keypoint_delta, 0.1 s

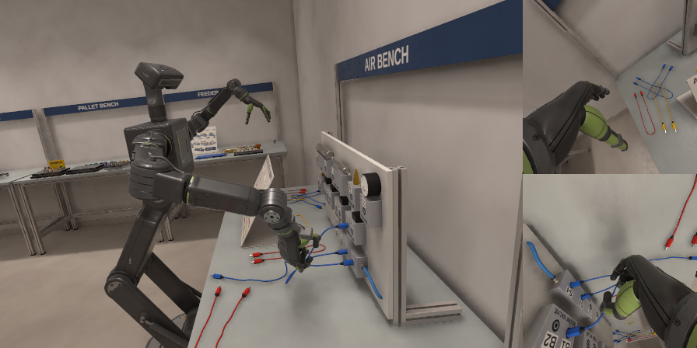R 100 433 763, 71 42 56, -44 89 -12, 14, tips 17 26 107, 17 68 108, 7 44 75, -10 40 66, -21 39 60. L -35 142 1675, -1 100 -1, -100 -1 -2, 96, tips 15 12 123, 21 -106 124, 4 -106 125, -13 -107 122, -28 -104 102. Base. Camera 554, -3 25 97, 99 11 0

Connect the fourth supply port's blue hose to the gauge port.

R470492510516508471504511483t501500501i500499500m500500500l500500500 L500500500 B500500500
